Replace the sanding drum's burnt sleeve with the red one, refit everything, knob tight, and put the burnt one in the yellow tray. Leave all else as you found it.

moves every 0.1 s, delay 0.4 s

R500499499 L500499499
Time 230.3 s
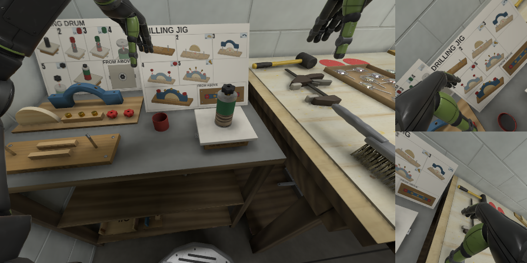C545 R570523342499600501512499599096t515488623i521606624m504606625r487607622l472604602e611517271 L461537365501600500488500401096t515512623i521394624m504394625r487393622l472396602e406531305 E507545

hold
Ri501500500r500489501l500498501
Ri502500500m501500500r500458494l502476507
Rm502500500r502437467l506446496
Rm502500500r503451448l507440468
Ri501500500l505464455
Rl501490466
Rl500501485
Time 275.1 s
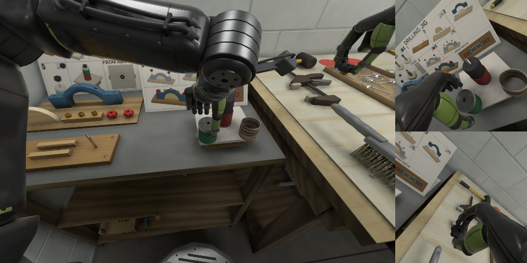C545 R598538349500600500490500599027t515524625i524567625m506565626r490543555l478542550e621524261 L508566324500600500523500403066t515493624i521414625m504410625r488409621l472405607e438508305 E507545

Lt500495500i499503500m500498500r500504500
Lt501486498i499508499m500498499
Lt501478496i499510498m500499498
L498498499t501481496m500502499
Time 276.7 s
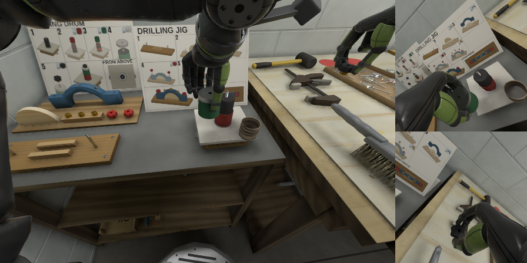C545 R598538349500600500490500599027t515524625i524567625m506565626r490543555l478542550e621524262 L509543325500600500523500403045t515482624i522423626m504422625r488429622l473427609e438501299 E507545

L518509524
L509515513
L502517503e502505504
L499511499
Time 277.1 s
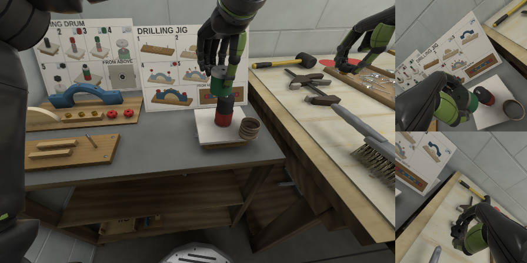C545 R598538349500600500490500599027t514524625i524567625m506565625r490543555l478542550e621524261 L518539337500600499523499403045t515482624i522423626m504422625r488429622l473427609e448502300 E507545

Lt503481496
hold
hold
L499502500
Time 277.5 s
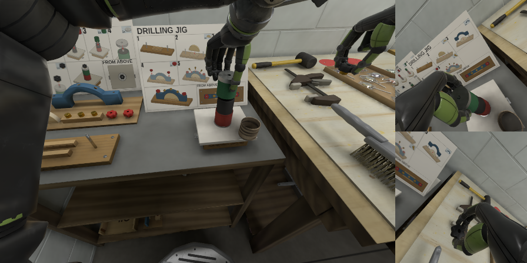C545 R598538349500600500490500599027t514524625i524567625m506565625r490543555l478542550e621524261 L521545340500600500523500403045t515482624i522423626m504422625r488429622l473427609e451505302 E507545

L499505500
L499508500
L499510499
L499512499
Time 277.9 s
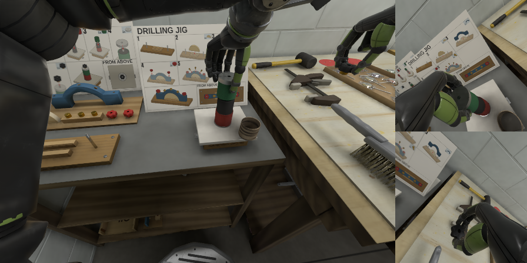C545 R598538349500600500490500599027t514524625i524567625m506565625r490543555l478542550e621524261 L521545341500600500523500403045t516482624i522423626m504423625r488429622l473427609e450505303 E507545

L499512499
L499507499
hold
hold
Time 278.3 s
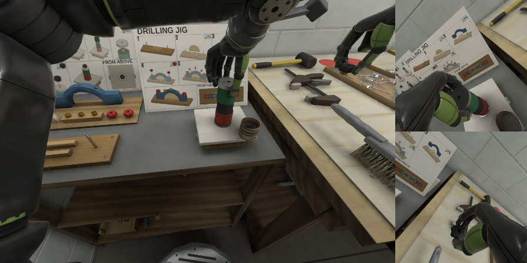C545 R598538349500600500490500599027t514524625i524567625m506565625r490543555l478542550e621524261 L521550341500600500523500403045t516482624i522423626m504423625r488429622l473427609e450507304 E507545

Lt501481496
hold
L498499498503500499500
L498499497505500498500
Rt503516497i499491498
hold
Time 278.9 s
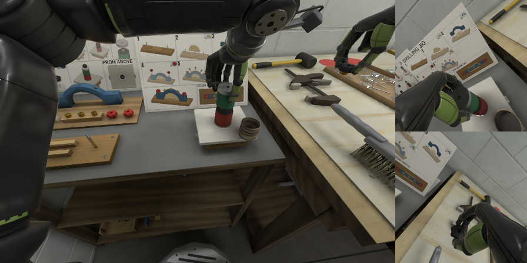C545 R598538349500600500490500599027t514524625i524567625m506565625r490543555l478542550e621524261 L521552341500600500523500403045t516482624i522423626m504423625r488429622l473427609e450507305 E507545

hold
hold
hold
L498499499500500499500
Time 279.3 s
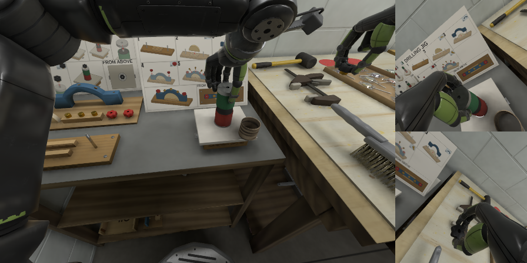C545 R598538349500600500490500599027t515524625i524567625m506565625r490543555l478542550e621524262 L521552340502600505523504403045t515482624i522423626m504423625r488429622l473427609e449507304 E507545

L498500499499500498500
L498503499
L499506499
L499508500499500501500
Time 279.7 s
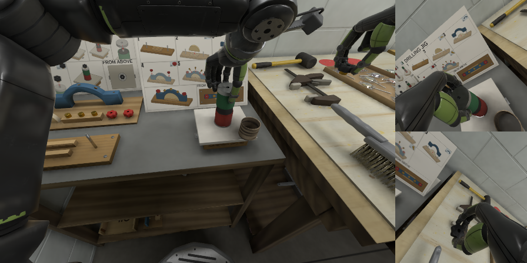C545 R598538349500600500490500599027t515524625i524567626m506565626r490543555l478542550e621524261 L521552340502600504523504403045t515482624i522423626m504423625r488429622l473427609e449507304 E507545

L500509500498500502500
L500508500498500502500
L499507500498500502500e505501500
Rt501516496i498490497 L499504499
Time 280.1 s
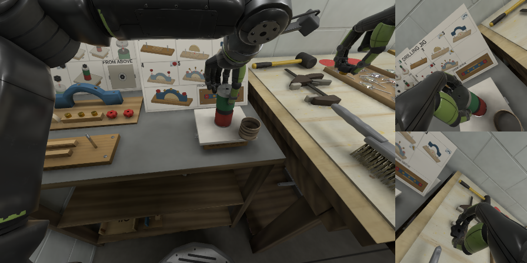C545 R598538349500600500490500599027t515524625i524567626m506565626r490543555l478542550e621524261 L521554340503600503523503403045t515482624i522423626m504423625r488429622l473427609e448508305 E507545

hold
hold
hold
Lt500490499i499507499m500502500
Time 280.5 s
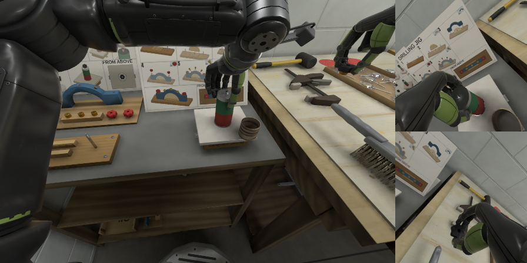C545 R598538349500600500490500599027t515524625i524567626m506565626r490543555l478542550e621524262 L521557341500600500523500403044t515482624i522423626m504423625r488429622l473427609e450509306 E507545

L499501499t500499500i500500501m500500501
L499500499t500502500i500498500m500498500r500498500l500498500
L499498499500501500500t500504500i500496500m500496500r500495500l500495500
L499493499500504500500t500511500i500490499m500489499r500486500l500487500
L498488499500509500500t500523500i500479499m500479500r500475500l500479497
L498483499500513500500t500523499i500477498m500478500r500474501l500479494
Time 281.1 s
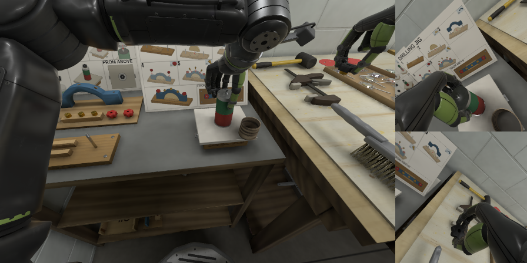C545 R598538349500600500490500599027t514524625i523567625m506565626r490543555l478542550e621524262 L521557341500600500523500403048t515484624i522421626m504421625r488428622l473426609e450509306 E507545

L498481499500515500500t500516498m500485500r500481499
L500480499500516500500i499495500r500491499l500492496
L501482498500516500500i499499500r500496499
L504486495500516500500
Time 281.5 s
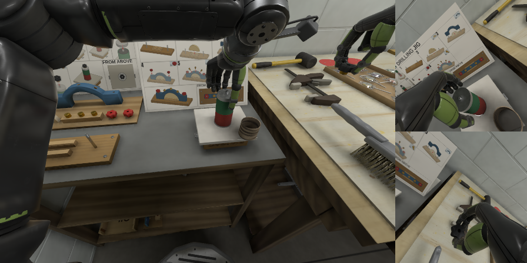C545 R598538349500600500490500599027t514524625i523567625m506565626r490543555l478542550e621524261 L521553341500600500511500401091t515506625i522400625m504401625r487403623l472404607e447508305 E507545

L507491492500516500500
L510495490500516500500
L513497488500516499500e500501501
L514499487500516499500
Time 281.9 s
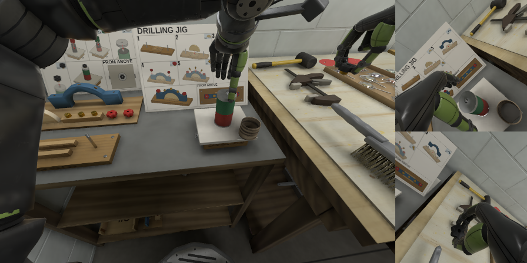C545 R598538349500600500490500599027t514524625i523567625m506565626r490543555l478542550e621524261 L522546340500600500487500401096t515512623i521394624m504394625r487393621l472396603e443508305 E507545

L514499486500516500500
L514500486500516500500
L514500487500516500500
L512500488500516500500
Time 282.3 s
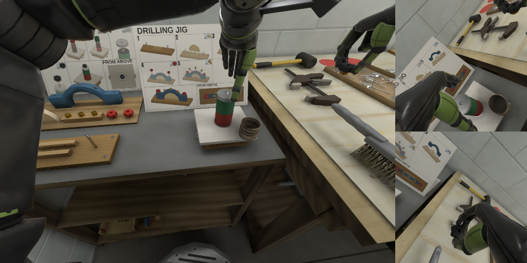C545 R598538349500600500490500599027t514524625i523567625m506565626r490543555l478542550e621524261 L528545336500600500464500407096t515512623i521394624m504394625r487393621l472396602e442509306 E507545

L511503490500516499500
L509514491500512499500
L507524492499507500500
L503526495499504500500
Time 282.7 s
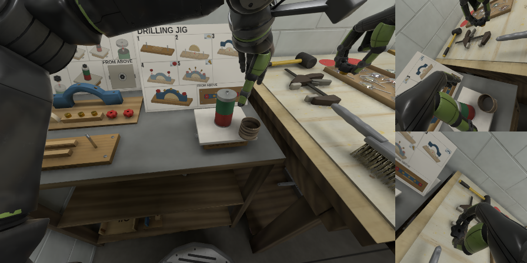C545 R598538349500600500490500599027t514524625i523567625m506565626r490543555l478542550e621524261 L534545330499600501442500418096t515512623i521394624m504394625r487393621l472396602e444512308 E507545

L500522497e499507504
L499512499
hold
hold
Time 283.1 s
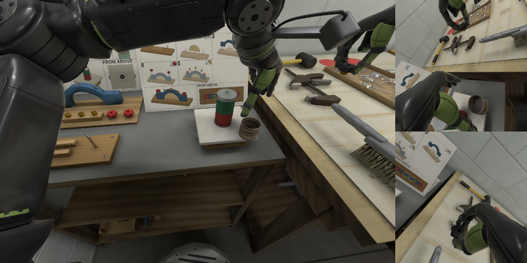C545 R598538349500600500490500599027t514524625i523567625m506565626r490543555l478542550e621524261 L537554327500600500432500427096t515512623i521394624m504394625r487393621l472396602e444517311 E507545

hold
L499511499t500484501i500512501m500512500r500512500l500509505
L500523499
L499526499t500486500i500513500m500512500r500512500l500509504
L499522499t500488500i500511500m500512500r500512500l500509503
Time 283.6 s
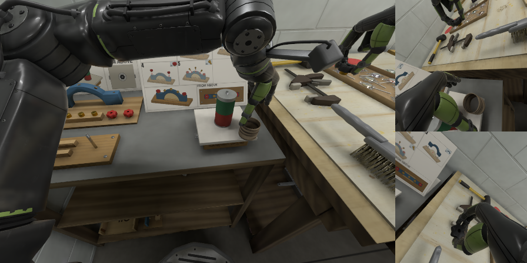C545 R598538349500600500490500599027t514524625i523567625m506565626r490543555l478542550e621524261 L537558327500600500432500427096t515512623i521394624m504394625r487393621l472396602e444518311 E507545

L499513498t500486500i500512500m500512500r500512500l500509502
Lt500486500i500512500m500512500r500512500l500516501
Lt500489500i500512500m500512500r500512500l500513500
Lt500501500i500504500m500505500r500506500l500505500
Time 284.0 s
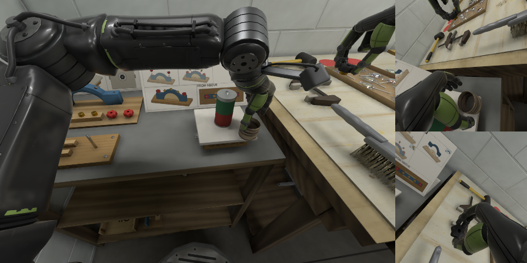C545 R598538349500600500490500599027t514524625i523567625m506565626r490543555l478542550e621524261 L538567327500600500432500427071t515495624i521409625m504408625r487407622l472407608e444523313 E507545

Lt501497500i500501500m500498500
L499497500t501489498i500502499m501498499
L499495500t501485497i500504499m501500499
L499488499t500488498i500506499m500503499
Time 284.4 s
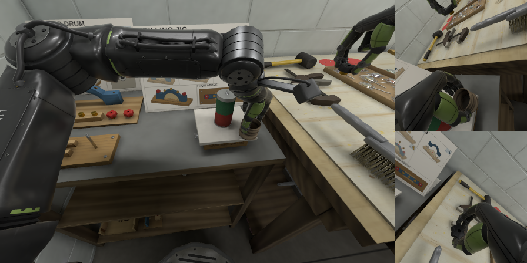C545 R598538349500600500490500599027t514524625i523567625m506565626r490543555l478542550e621524261 L538569327500600500432500427047t515484625i521422626m504422626r488423622l472424609e444523314 E507545

R497499499 L499480499t500489498i500511499m500507499r500503500l500503500
R488499498501498500500 L499469499e502485493
R477500497501495500500 L497460499
R466500496500493500500t501515496i499491498m500494498 L490458500501498500500t501488498i499509499
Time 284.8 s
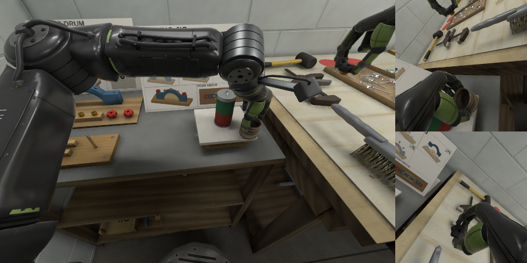C545 R598538349500600500490500599027t514524625i523567625m506565626r490543555l478542550e621524261 L538568327500600500432500427046t515480624i521420625m504419625r487424622l472422609e444522313 E507545

R459501495500491500500 L480464500501495500500
R456501495500490500500e494495506 L468474500500492500500
R456501495500490500500e492493508 L459484500500490500500
R457501495500490500500 L454488499500489500500
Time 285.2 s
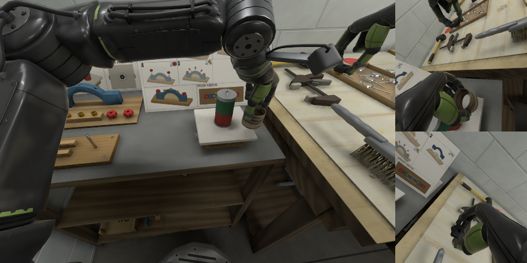C545 R592538349500600501485499599027t514524625i523567625m506565626r490543555l478542550e620524262 L537554327500600500432500427045t515482624i521422625m504421625r488427622l472425609e443516310 E507545

R457501495500490500500 L453488499500489500500e465495488
R457501495500490501500 L454489500500489500500e466496486
R457501496500490501500 L455489500500489500500e467498486
R457502495500490500500 L454489499499489500500e468500486
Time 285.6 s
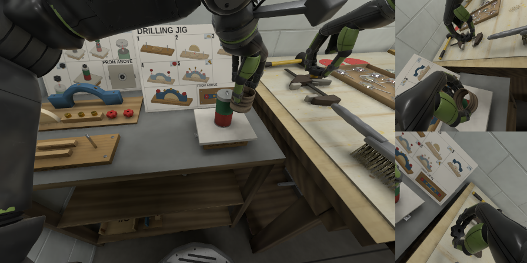C545 R574539347500600500471500596027t514524625i524567626m506565626r490543555l478542550e617522266 L523544328500600501442501419045t515482624i521422625m504421625r488427622l472425609e431512306 E507545

R457501495500490500500 L454489500499489501500e469501485
R457501495500490500500 L454491500500489501500
R457501496500490500500 L454492499500489500500
R457502495500490500500 L454494499500489500500
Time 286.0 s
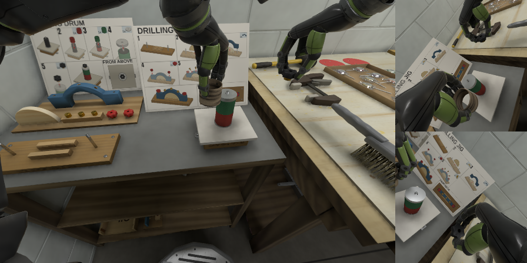C545 R556540345500600500457500590027t514524625i524567626m506565626r490543555l478542550e612520271 L504540328501600501456501410045t515482624i521422625m504421625r488427622l472425609e416511300 E507545

R458502495500491501500 L453496499500489501500
R463502496500492501500e482495513 L454498500500489501500
R470503497500493500500e484496510 L454499500500489500500
R482507497500495500500e492500506 L454500499500489500500
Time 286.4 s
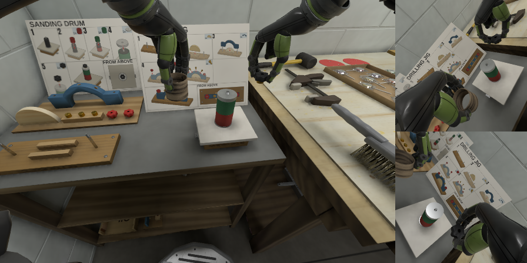C545 R537541344500600500444500583027t514524625i524567626m506565626r490543555l478542550e605518279 L484536328501600500472501404045t515482624i521422625m504421625r488427622l472425609e403514293 E507545

R492511498 L454500499500489501500
R499507498 L456500499500488501500
L456501499500489501500e480514480
L455501499500489501500e481514479
